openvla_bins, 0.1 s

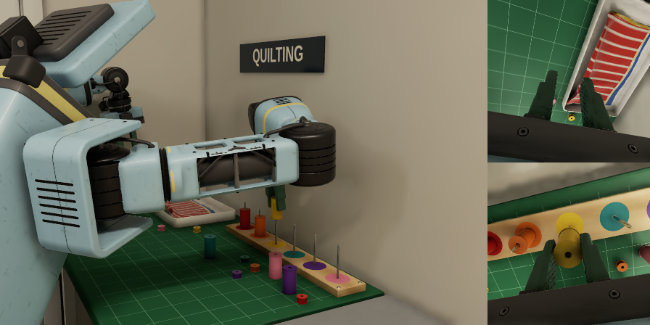R 77 97 1211, 12 97 23, 48 15 -87, 27. L -331 -33 1489, 14 95 26, 83 -26 49, 28. Base. Camera 418, 0 -99 -17

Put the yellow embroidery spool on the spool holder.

128 132 129 128 128 128 57 128 128 128 128 128 128 64 128 128 128
